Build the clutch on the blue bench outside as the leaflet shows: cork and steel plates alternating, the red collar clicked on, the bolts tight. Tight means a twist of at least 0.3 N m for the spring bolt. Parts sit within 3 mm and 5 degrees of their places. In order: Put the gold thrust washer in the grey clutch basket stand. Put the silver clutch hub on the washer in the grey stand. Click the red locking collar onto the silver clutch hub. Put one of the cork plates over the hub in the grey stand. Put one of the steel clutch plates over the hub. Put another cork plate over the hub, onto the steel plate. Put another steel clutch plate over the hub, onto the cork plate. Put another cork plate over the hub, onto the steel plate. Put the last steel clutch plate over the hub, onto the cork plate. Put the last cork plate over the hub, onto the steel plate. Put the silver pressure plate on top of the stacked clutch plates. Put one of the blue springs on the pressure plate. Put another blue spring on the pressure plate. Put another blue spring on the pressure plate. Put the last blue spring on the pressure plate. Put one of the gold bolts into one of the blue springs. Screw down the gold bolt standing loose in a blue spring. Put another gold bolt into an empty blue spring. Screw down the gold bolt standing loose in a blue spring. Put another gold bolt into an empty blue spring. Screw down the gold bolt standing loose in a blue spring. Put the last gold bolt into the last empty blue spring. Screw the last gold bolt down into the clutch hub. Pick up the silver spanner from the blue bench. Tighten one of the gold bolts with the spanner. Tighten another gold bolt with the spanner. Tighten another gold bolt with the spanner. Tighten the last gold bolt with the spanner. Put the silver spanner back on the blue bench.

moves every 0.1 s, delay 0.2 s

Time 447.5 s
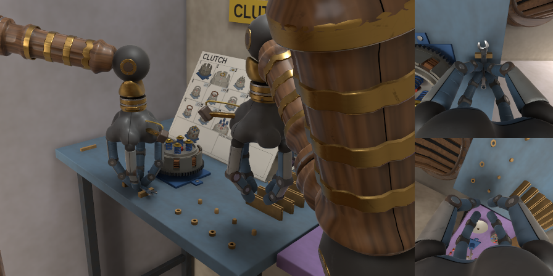C522 R529598418501600500587500550029t500475679i525500679m500524678r475500679e541563321 L462619469500600500495500400009t500513680i515500680m500485680r485500679e362520462

Lt500494498i492501498m499508498r507500499
Lt500493496i492501496m499508496r507500496
Lt500487493i484501491m499515491r515500491
Lt500483491i478501487m499522487r521500487
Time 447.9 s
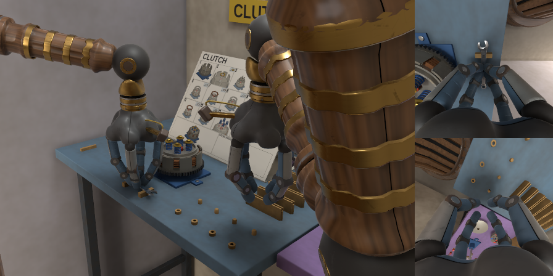C522 R529598418501600500587500550029t500475679i525500679m500524678r475500679e541563321 L462619469500600500495500400003t500510681i512499681m501488681r488500681e362520462

L500498499t500482490i477501486m499523486r522500486
L500492499r522500487
L500483500500499500500
L499475503500496500500e499480515
L498469512500488500500e499475518
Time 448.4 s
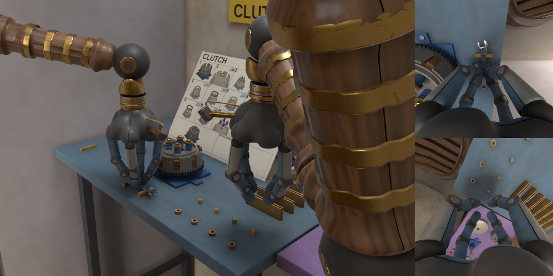C522 R529598418501600500587500550029t500475679i525500679m500524678r475500679e541563321 L462617470500600500495500400002t500509681i512498681m501488681r488500680e361519462

L498463523500479500500e497486507
L498461530500471500500e497499498
L497462534500467500500e500503497
L497472531500468500500
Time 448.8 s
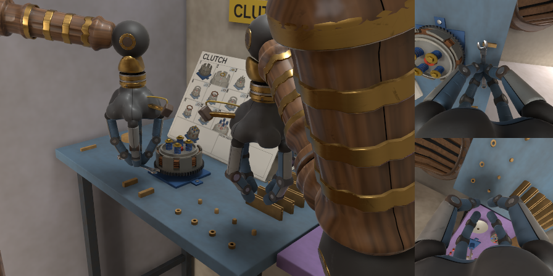C522 R529598418501600500587500550029t500475679i525500679m500524678r475500679e541563321 L461602477500600500519500402002t500509681i512498681m501488681r489500680e360513466

L498487525500472500500
L499500516500478501500
L499507508501486501500
L500507503501493500500
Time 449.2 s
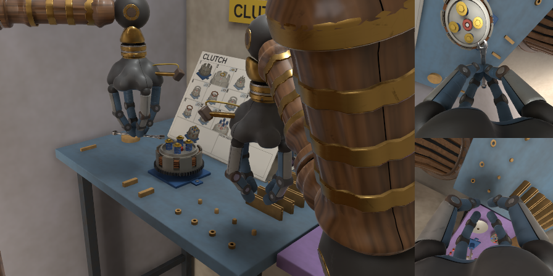C522 R529598418501600500587500550029t500475679i525500679m500524678r475500679e541563321 L461593490500600499560499420002t500509681i512498681m501488681r489500680e361517463

L500503500
hold
L500499498
hold
